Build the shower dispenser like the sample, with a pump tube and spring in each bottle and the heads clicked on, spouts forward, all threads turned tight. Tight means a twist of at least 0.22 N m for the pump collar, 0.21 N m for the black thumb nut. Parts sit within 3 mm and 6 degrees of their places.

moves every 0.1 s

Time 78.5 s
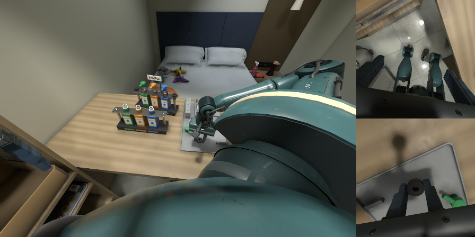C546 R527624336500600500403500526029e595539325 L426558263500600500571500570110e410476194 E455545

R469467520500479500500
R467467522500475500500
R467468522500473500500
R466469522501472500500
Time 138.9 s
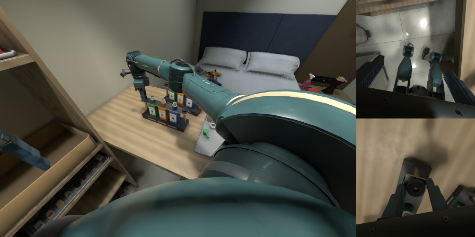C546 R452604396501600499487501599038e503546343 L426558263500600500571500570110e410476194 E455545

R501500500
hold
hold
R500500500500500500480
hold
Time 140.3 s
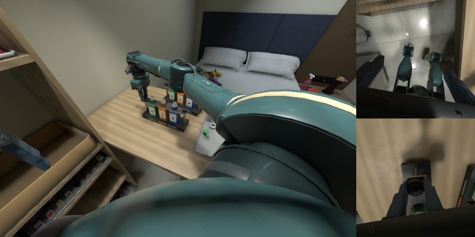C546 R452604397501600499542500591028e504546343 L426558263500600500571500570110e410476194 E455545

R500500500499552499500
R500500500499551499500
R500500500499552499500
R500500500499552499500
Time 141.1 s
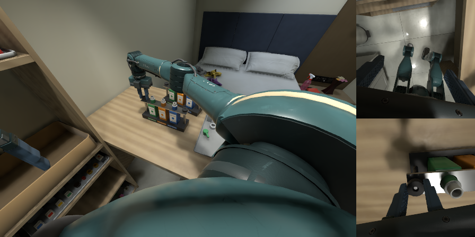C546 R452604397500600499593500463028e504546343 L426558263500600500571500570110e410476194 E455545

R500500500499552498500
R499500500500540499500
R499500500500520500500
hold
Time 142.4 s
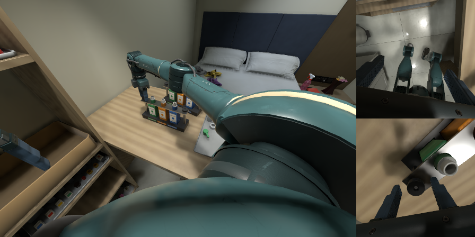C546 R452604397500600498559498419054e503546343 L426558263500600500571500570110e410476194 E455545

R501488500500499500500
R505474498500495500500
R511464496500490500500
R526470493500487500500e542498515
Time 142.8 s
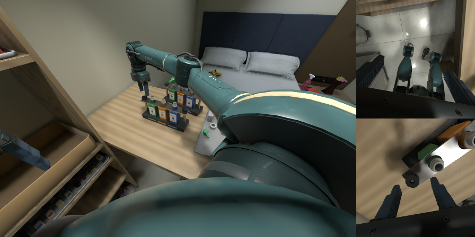C546 R456592395501600499566499425054e509543346 L426558263500600500571500570110e410476194 E455545

R538482490500485500500e556506515
R546493487500483500500e562506512
R551498485500479500500
R553501483500476500500
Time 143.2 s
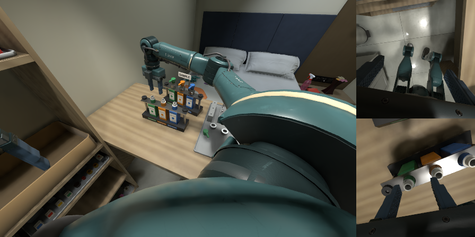C546 R475589389501600500584499446054e534544351 L426557263500600500571500570110e410476194 E455545

R554503483500475500500
R554506484500473500500
R553508484499472500500
R553509485499472500500
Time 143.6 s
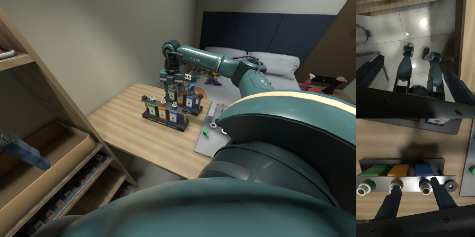C546 R498592382501600500599499483054e559545347 L426557263500600500571500570110e410476194 E455545

R553510484500472500500
R552511484500472500500
R551512484500472500500
R551514485500473500500
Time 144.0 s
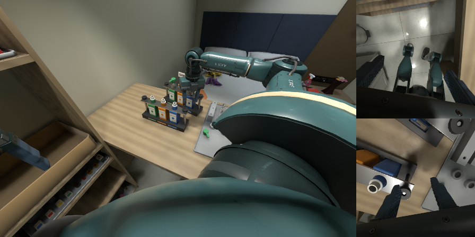C546 R520596375501600500597499524054e581542337 L426557263500600500571500570110e410476194 E455545

R551516485500474500500
R550518486500475500500
R549521486500476499500
R547525486500477500500
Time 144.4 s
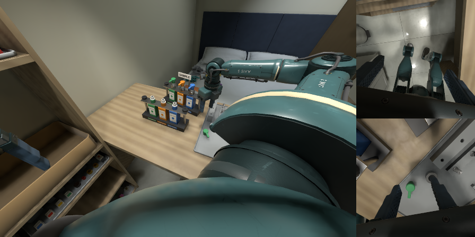C546 R539603369501600500584499553054e596535324 L426557263500600500571500570110e410476194 E455545

R544530487500479500500e519487474
R533534491500484500500e511496485
R519538495500488500500
R508533498500492500500
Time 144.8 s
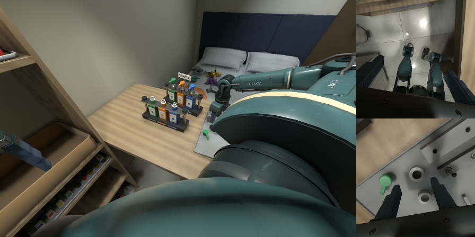C546 R553618365500600500568500573054e601533317 L426558264500600500571500570110e410476195 E455545

R503523499
R500511500500499500500
hold
R500500500
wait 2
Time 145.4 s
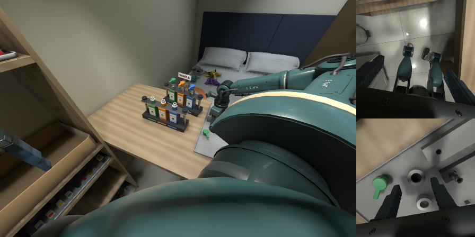C546 R554625365500600499566500575054e600534319 L426558263500600500571500570110e410476195 E455545

hold
R500508502501500500500
R500517503
R500521502
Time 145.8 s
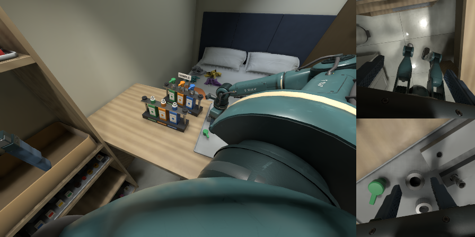C546 R554628365500600500566499575054e599534320 L426558263500600500571500570110e410476195 E455545

R500520500
R500516500
R499511500
R500506500
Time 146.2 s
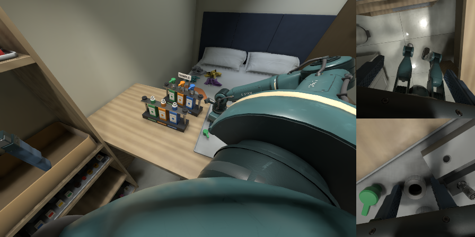C546 R554635365500600500566500575054e596536323 L426558263500600500571500570110e410476195 E455545

hold
hold
hold
R500499500500500500479
hold
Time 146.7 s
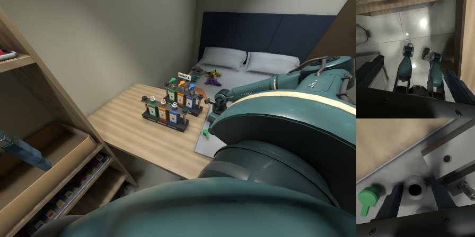C546 R554635365500600500566499575048e596536323 L426558263500600500571500570110e410476195 E455545

hold
hold
hold
hold
R500498500
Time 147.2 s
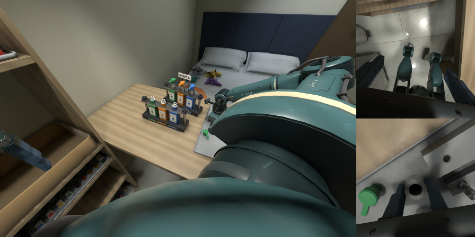C546 R554635365500600500566499575036e596536323 L426558263500600500571500570110e410476195 E455545

R500493500
R498481501500496500500
R496466501500488500500
R489457502500480500500
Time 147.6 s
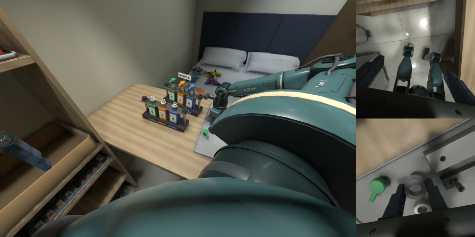C546 R553625366500600501557499582036e598534321 L426558263500600500571500570110e410476195 E455545

R479456506500474500500
R469460509500469500500
R463465510500467500500
R462471510500466500500
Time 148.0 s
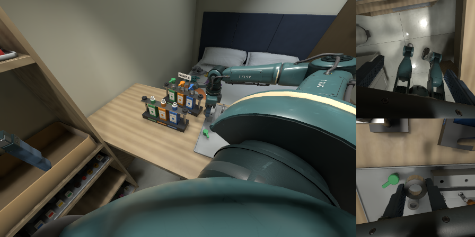C546 R542610369500600501521499598036e596535323 L426558263500600500571500570110e410476195 E455545

R461474511500465500500
R462477510500466500500
R461479510501465500500
R462481510501465500500
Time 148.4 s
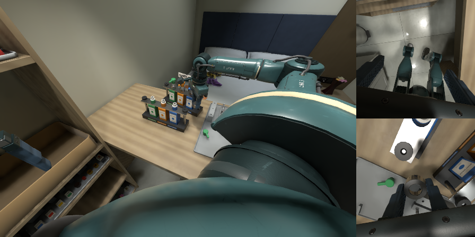C546 R523599374500600500464500593036e587540333 L426558263500600500571500570110e410476195 E455545

R461482511501465500500
R461483511500465500500
R461484511500465500500
R460485511501465500500
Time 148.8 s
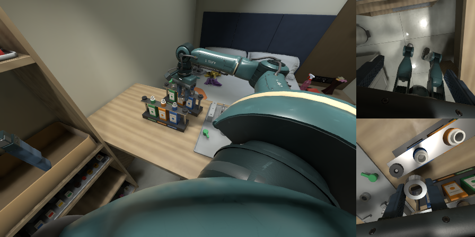C546 R506592379500600500422500563036e573544342 L426558263500600500571500570110e410476195 E455545

R459486511501465500500
R456486511501465501500e458497516
R454486513501466501500e454495514
R452487513501467500500
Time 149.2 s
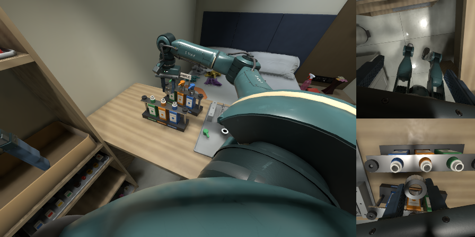C546 R490586384499600500403499523036e554543349 L426557263500600500571500570110e410476194 E455545

R451491513500469500500
R452496513500473500500
R458502512501480500500
R470507508501487501500
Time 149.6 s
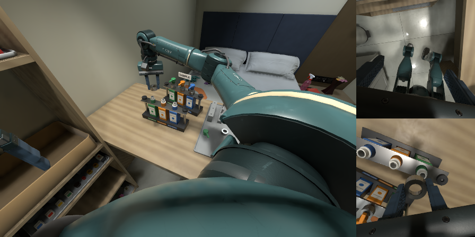C546 R468584390500600499402500482036e532542351 L426558263500600500571500570110e411476194 E455545

R484510505501494501500
R495509502
hold
R500502500
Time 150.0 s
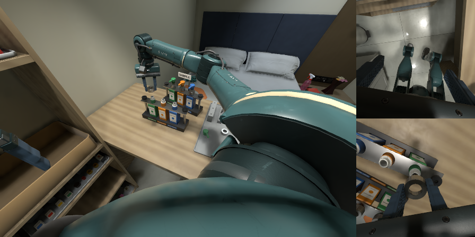C546 R466587391499600500402499479036e528543350 L426558263500600500571500570110e410476194 E455545

hold
hold
R500507499499500499500
R501514499
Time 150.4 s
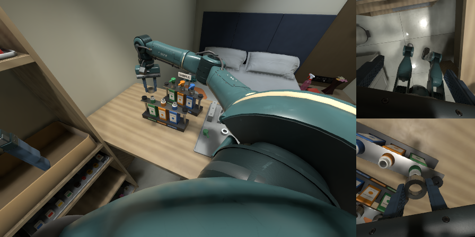C546 R466589391500600499402500479036e527543350 L426558263500600500571500570110e410476194 E455545

R501521499499500499500
R501523500499500500500
R500521500
R499517500500498500500
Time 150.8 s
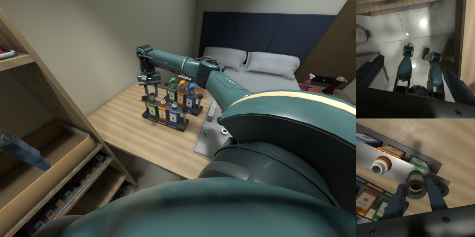C546 R466598391501600498402500478036e527547350 L426558263500600500571500570110e410476194 E455545

R500511500500487500500
R500507500500474501500
R500504500500468501500
R500504500500469500500
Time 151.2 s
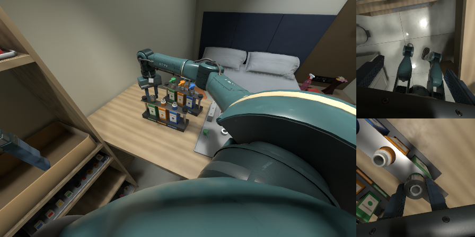C546 R466601390501600498417499445036e527548350 L426558263500600500571500570110e410476194 E455545

R499505500500481500500
R500505500500497500500
R501504500500521500500
R501504500500542500500
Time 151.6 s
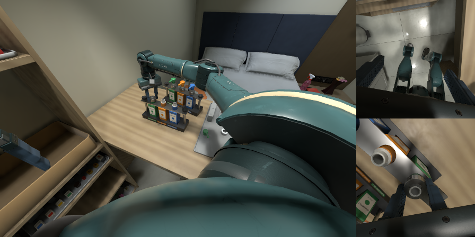C546 R466602391501600498412500453036e527549350 L426558264500600500571500570110e410476195 E455545

R501504500499553499500
R501503500499555499500
R501503500499555499500
R501503500499554499500
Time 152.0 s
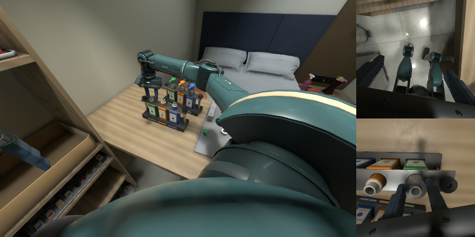C546 R466602391500600499404501529036e528549350 L426558263500600500571500570110e410476195 E455545

R501503500499555498500
R501503500499555498500
R501503500499556498500
R501503500499556499500
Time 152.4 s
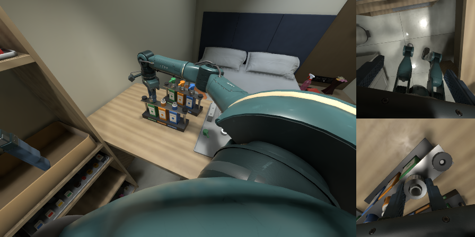C546 R466602390500600499453501588036e528550350 L426558264500600500571500570110e410476195 E455545

R501503500499556499500
R501503500499556498500
R500503500499556498500
R500503500499556498500
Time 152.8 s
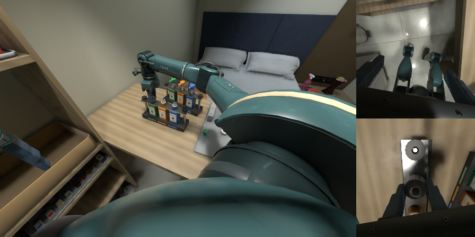C546 R466602390501600499531501595036e528551350 L426558264500600500571500570110e410476195 E455545

R500503501499555499500
R500503501499555499500
R500503501499555499500
R500503501499556499500
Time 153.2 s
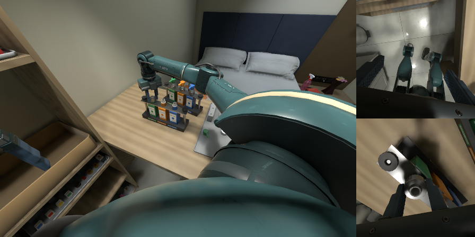C546 R466602390500600499589500545036e528552350 L426558264500600500571500570110e410476195 E455545

R500503501499556499500
R501503501499555499500
R501503502499555499500
R501503502499555498500
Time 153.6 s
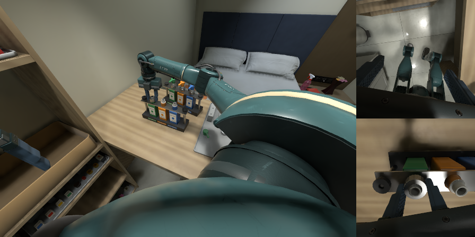C546 R466602390500600498597500477036e528553349 L426558264500600500571500570110e410476195 E455545

R501503502499555498500
R501503501499556498500
R501503501499556498500
R501503501499555498500
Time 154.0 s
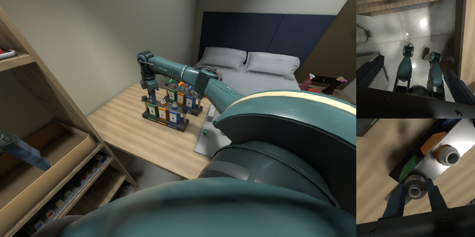C546 R465602390500600499543499410036e527554349 L426558264500600500571500570110e410476195 E455545

R502503501499555498500
R502503501498552498500
R501503501498533498500
R501503500
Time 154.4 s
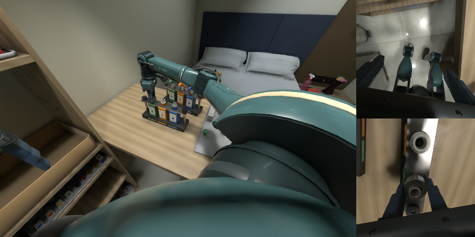C546 R466603390500600499487499401036e526555349 L426558264500600500571500570110e410476195 E455545

hold
hold
R501503500499501500511
hold
hold
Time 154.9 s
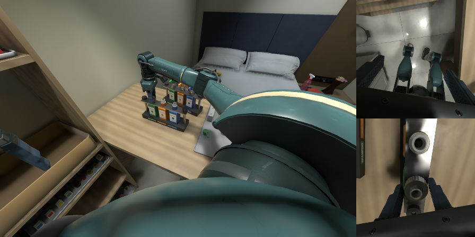C546 R466603390500600498486498401047e526556348 L426558263500600500571500570110e410476194 E455545

hold
R500499500500489500500
R500500500501468501500
R500500500501452501500
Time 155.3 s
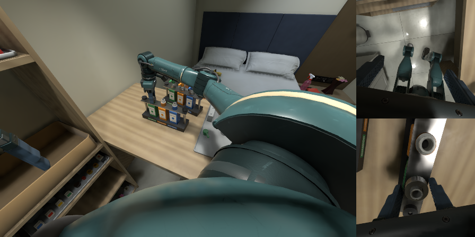C546 R466603390500600498507498400047e526555349 L426558263500600500571500570110e410476194 E455545

R500499500501447501500
R500499500500446501500
R500500500500447501500
R500500500501447502500
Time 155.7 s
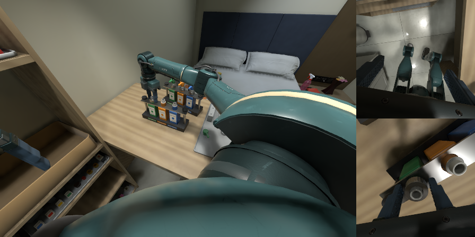C546 R466603390501600498569498427047e526554349 L426558263500600500571500570110e410476194 E455545

R500500500501447502500
R500500500500446501500
R500500501500446501500
R500500500501446501500
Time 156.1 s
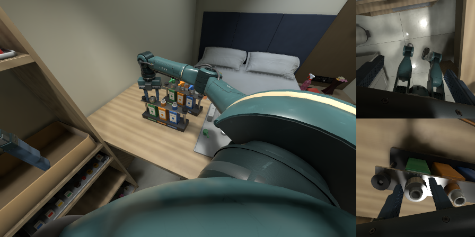C546 R466603390501600498600500507047e527553349 L426558263500600500571500570110e410476194 E455545

R501499500501447502500
R501499500500447501500
R500500500500446501500
R499500500501446502500
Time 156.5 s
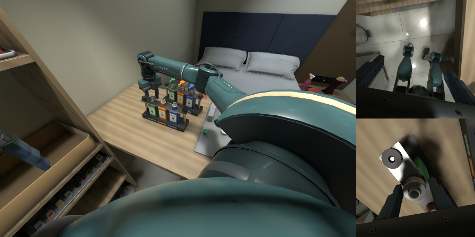C546 R466603390501600498566501575047e527552349 L426558263500600500571500570110e410476194 E455545

R500500500501446502500
R500499500500447501500
R500500500500447501500
R500500500501447501500
